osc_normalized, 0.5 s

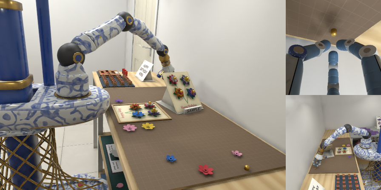R 694 322 67, 44 22 -87, -1 97 24, 12, tips 0 -14 147, 12 7 147, -12 7 146. Base. Camera 108 -894 402, 29 90 -32, 96 -28 7

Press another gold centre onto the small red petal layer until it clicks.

[0.174, 0.093, -0.182, 0.000, 0.000, 0.000, 0.83, 0.000, 0.000, 0.000, 0.000, 0.000, 0.000, 0.000, 0.000, 0.000, 0.000, 0.000, 0.000]
